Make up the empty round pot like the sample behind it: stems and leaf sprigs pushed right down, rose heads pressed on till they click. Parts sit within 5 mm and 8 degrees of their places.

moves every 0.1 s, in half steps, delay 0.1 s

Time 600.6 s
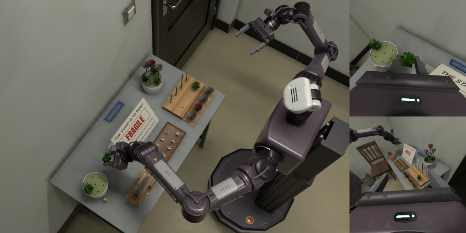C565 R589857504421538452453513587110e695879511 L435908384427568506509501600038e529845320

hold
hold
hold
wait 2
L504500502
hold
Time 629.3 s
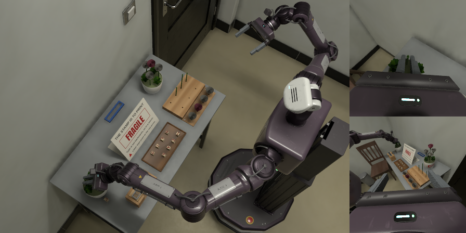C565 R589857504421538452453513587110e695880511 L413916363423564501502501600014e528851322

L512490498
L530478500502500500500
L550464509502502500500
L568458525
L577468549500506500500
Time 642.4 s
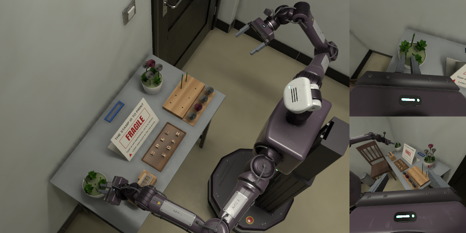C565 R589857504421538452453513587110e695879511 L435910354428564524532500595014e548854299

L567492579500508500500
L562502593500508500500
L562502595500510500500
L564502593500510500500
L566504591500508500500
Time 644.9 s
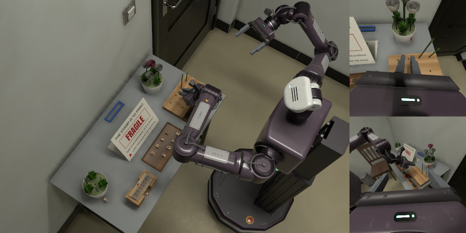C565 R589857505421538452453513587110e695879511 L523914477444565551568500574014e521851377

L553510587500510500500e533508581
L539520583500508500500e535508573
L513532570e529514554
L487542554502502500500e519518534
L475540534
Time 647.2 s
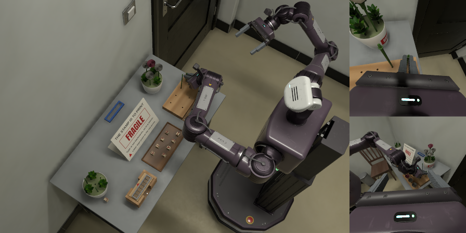C565 R589857505421538452453513587110e695879511 L528926504448566554572500569004e532856401

hold
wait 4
L500476496
L500452496
L500424494
L502408486
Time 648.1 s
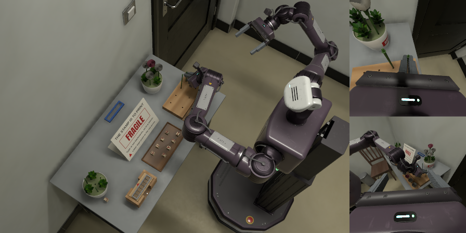C565 R589857505421538452453513587110e695879511 L528921504448566555572500569004e531854400

L503406466500500500500
L505416442
L505434418500502500500e475464444
L504456402e475462430
L494474396e475472418
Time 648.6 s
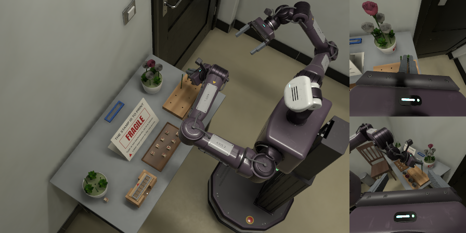C565 R589857505421538452453513587110e695879511 L529899493448565555573500568004e526844390

L480484396500500500500
L462492401500502500500
L446498405500504500500
L435504411
L431506417500502500500
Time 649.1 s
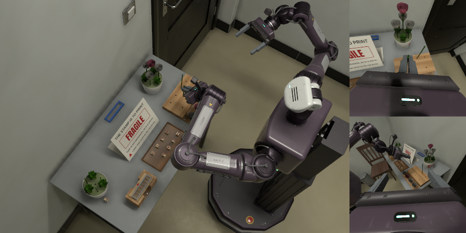C565 R589857505421538452453513587110e695879511 L521894466449565557574500567004e519842362

L429508419500502500500
L431508419500502500500
L431506419500504500500e534518393
L429506419e544514401
L427504419502502502500e545516413
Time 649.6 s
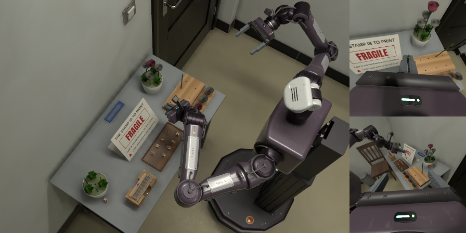C565 R589857504421538452453513587110e695879511 L501897444451565557576500565004e524849330

L429506419502502502500e545516425
L429506421e545514439
L429504421500502500500e539510451
L429506419500504500500e535502461
L429506419e529504468
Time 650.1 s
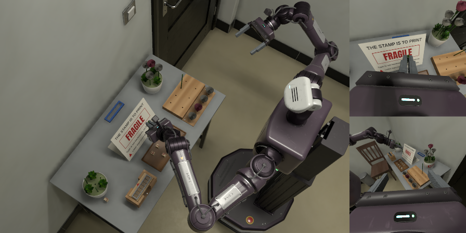C565 R589857504421538452453513587110e695879511 L480898423452565559577500563004e536852310

L429504421
L431506421500502500500
L431506421
L429506421500502502500
L429506421500502502500
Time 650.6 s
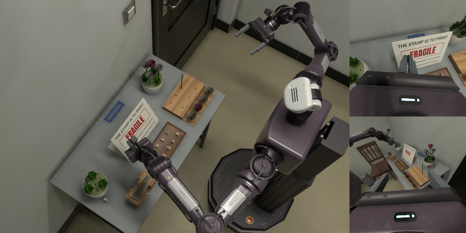C565 R589857504421538452453513587110e695879511 L460900402453565560579500561004e542853303

L431506421500502500500
L435504427
L441504433500502500500
L455502449
L471500466
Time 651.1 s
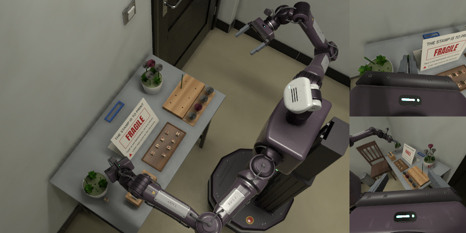C565 R589857504421538452453513587110e695879511 L441902382455564562580500559004e541854305

L488498484
hold
hold
hold
hold
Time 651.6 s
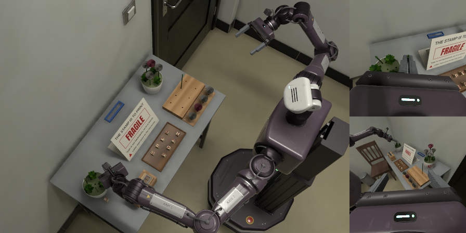C565 R589857504421538452453513587110e695879511 L436903377454564561580500559004e539854306

hold
L504500502
hold
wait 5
L492498490
L482500480
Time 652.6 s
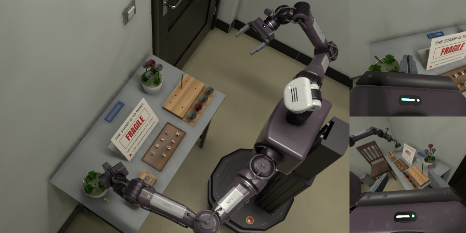C565 R589857504421538452453513587110e695879511 L437903377454564561580500560004e539854306

L472502472
L467504469
L474510476
L486516486
L496518494500500502500e496496506
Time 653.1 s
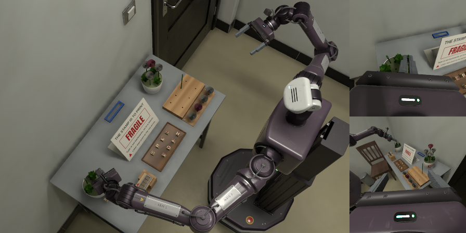C565 R589857504421538452453513587110e695879511 L429905371455565562580500559004e535854311

L502518498e498496502
L502522500e496506504
L504528500
L502530500
L502526500
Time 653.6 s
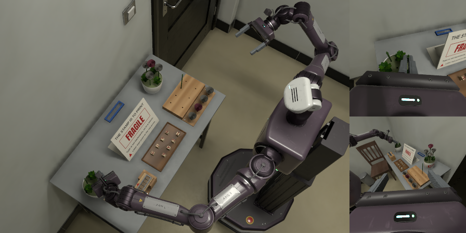C565 R589857504421538452453513587110e695879511 L428911370454564562581500559004e535855311

L502520500
L504514500
hold
hold
hold
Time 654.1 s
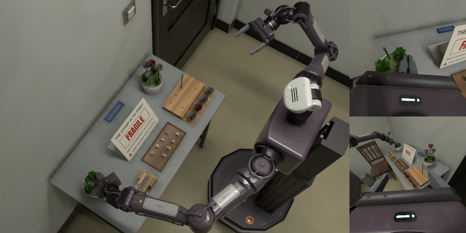C565 R589857504421538452453513587110e695879511 L428916370454564562580501559004e535856311

L502502500500500498515
hold
hold
hold
hold
hold
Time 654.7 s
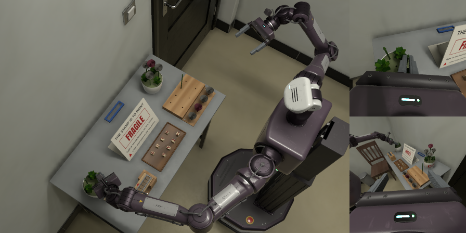C565 R589857504421538452453513587110e695879511 L428917370454564562580500559013e535856312

L504492498
L508476494
L514458490
L530442502
L546438519
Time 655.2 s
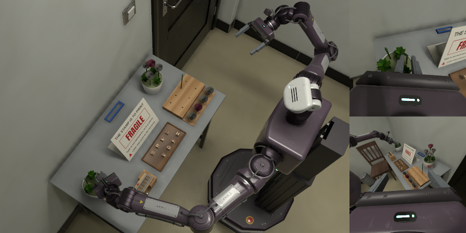C565 R589857504421538452453513587110e695879511 L430913369455564562580500559019e536855310

L559458549500498500500
L565484573500496500500
L567498583500496500500
L565498583500496500500
L565498581
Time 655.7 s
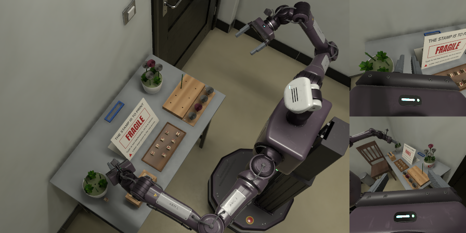C565 R589857504421538452453513587110e695879511 L445904383453564560579500562019e543854302

L567498583500498500500
L567496583500496500500
L567498583
L567500581500498498500
L567498581500496498500e468494531
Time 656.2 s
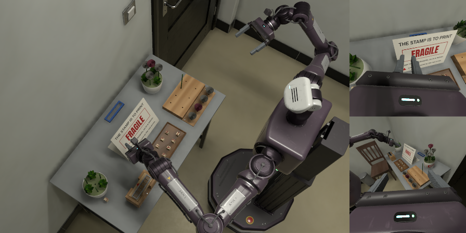C565 R589857504421538452453513587110e695879511 L463904405451564559577500564019e542854304

L565496581500496500500e465490539
L565498581500496500500
L567498581500496500500
L567498583
L565498581500498500500
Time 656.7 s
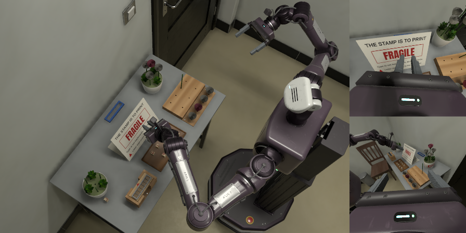C565 R589857504421538452453513587110e695879511 L482904428449565556574500567019e532853314

L565498581500496500500e453490585
L567498581500496500500e458486595
L567498581500496500500
L565498581500496500500
L565498581500496500500
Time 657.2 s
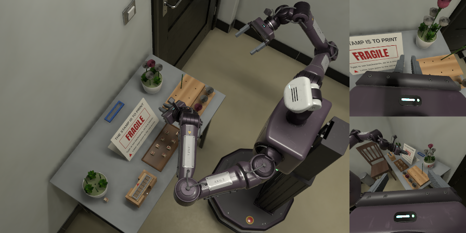C565 R589857504421538452453513587110e695879511 L500903450447565555572500569019e521851338

L565498579500496500500
L567498579500496500500e498488628
L567498579500496500500
L563500579500496498500e522478622
L551508579e530474610
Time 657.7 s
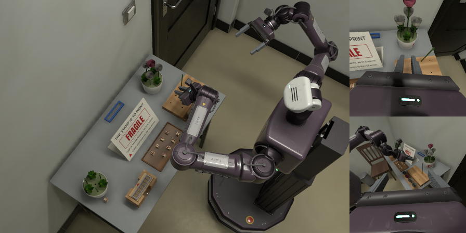C565 R589857505421538452453513587110e695879511 L519903473445565553569500572019e520849372

L533518573500498500500e531490591
L505534560
L481542542500500500500
L472538526e502532512
L478528514e500528502
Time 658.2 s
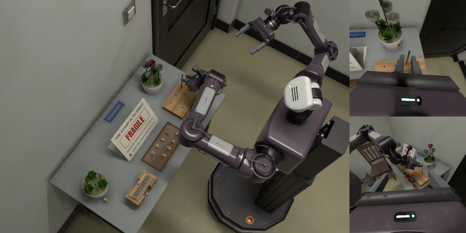C565 R589857505421538452453513587110e695879511 L524910492444566551568500573019e527848392

L490514506
L498502500
hold
hold
hold
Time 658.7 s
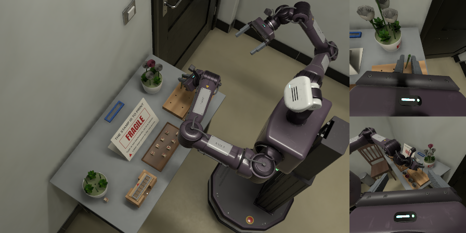C565 R589857505421538452453513587110e695879511 L522914494445566551568500573019e527851392

hold
L500498496
L500498494
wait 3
L500498498500500500482
hold
hold
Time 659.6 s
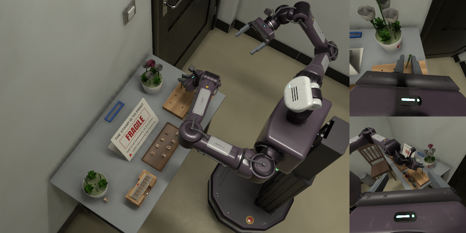C565 R589857505421538452453513587110e695879511 L521914494445566551568500573019e526851392

hold
hold
hold
hold
hold
hold
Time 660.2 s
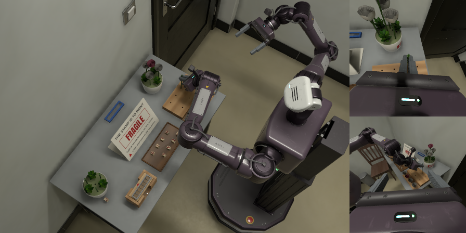C565 R589857505421538452453513587110e695879511 L521914494445566551568500573003e527851392

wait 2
L500476496
L500450496
L498422492
L488410478500498500500
L469420450500494500500
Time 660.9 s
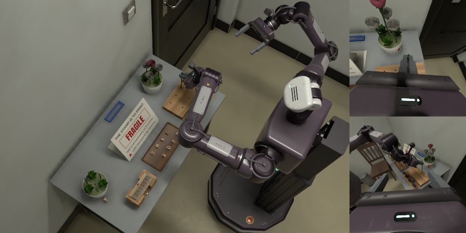C565 R589857505421538452453513587110e695879511 L521905493445566552568500573004e526847391

L451440427500490500500e485458442
L443458413500490500500e485458426
L441466409500490502500e489460418
L439472409500490502500e493466416
L441470411500490500500e495480414
